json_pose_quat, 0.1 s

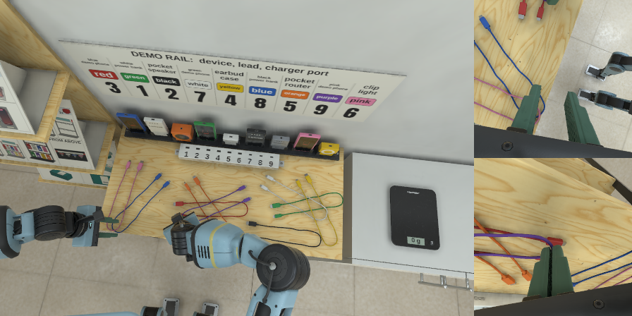R 476 -26 51, 32 26 -91, -60 80 1, 1. L 417 159 157, 6 -40 -91, -99 -14 0, 30. Base. Camera 388 -232 1123, 30 4 -95, 12 -99 0
{"right": {"position": [0.476, -0.026, 0.051], "rotation": [0.198, -0.308, 0.927, 0.073], "gripper": 0.001}, "left": {"position": [0.417, 0.159, 0.157], "rotation": [0.135, 0.740, -0.640, 0.158], "gripper": 0.030}, "base": [0.000, 0.000, 0.000]}

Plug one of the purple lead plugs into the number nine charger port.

{"right": {"position": [0.467, -0.012, 0.031], "rotation": [0.199, -0.308, 0.927, 0.073], "gripper": 0.000}, "left": {"position": [0.417, 0.159, 0.158]}}
